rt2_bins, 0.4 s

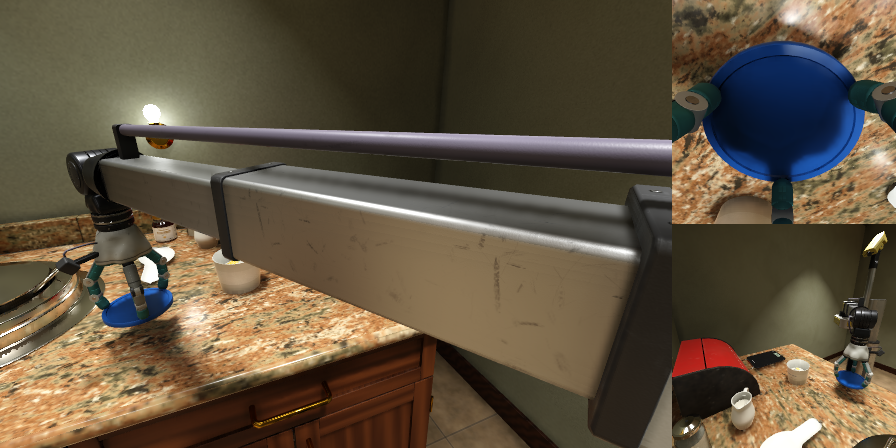R 268 932 991, 1 0 -100, 45 89 0, 97, tips 0 -56 147, 50 27 146, -50 27 147. Camera -63 361 1330, 86 38 -35, 40 -92 -3

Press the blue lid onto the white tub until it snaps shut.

0 128 128 147 128 128 128 107 128 128 128 128 128 128 128 128 128
